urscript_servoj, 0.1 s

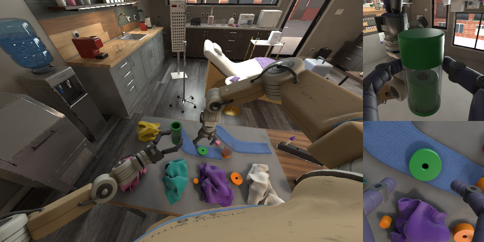R joints 92 33 -124 93 -57 0 -111, 391 -290 926, 0 0 -100, -16 -99 0, 70, tips 0 -43 146, 0 43 146. L joints 43 16 -86 86 11 6 -44, 403 -131 1077, 35 -94 0, 94 35 -1, 42, tips 0 29 145, 0 -30 146. Torso joints 639. Base. Head -22 46. Camera 91 -32 1509, 64 -26 -72, -38 -93 0
servoj([1.5980, 0.5707, -2.1623, 1.6161, -0.9916, -0.0065, -1.9447]) # right
rq_move(114) # right
set_thumb([0.000, -0.043, 0.146]) # right
set_index([0.000, 0.043, 0.146]) # right
servoj([0.7467, 0.2754, -1.5076, 1.5067, 0.1985, 0.0969, -0.7675]) # left
rq_move(170) # left
set_thumb([0.000, 0.029, 0.145]) # left
set_index([0.000, -0.030, 0.146]) # left
set_torso([0.639])
set_base([0.000, 0.000, 0.0000])
set_head([-0.3848, 0.8011])

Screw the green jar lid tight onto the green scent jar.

servoj([1.5455, 0.5534, -2.1742, 1.5570, -0.9521, -0.0175, -1.9768]) # right
rq_move(113) # right
set_thumb([0.000, -0.044, 0.146]) # right
rq_move(199) # left
set_thumb([0.000, 0.000, 0.135]) # left
set_index([0.000, 0.013, 0.127]) # left
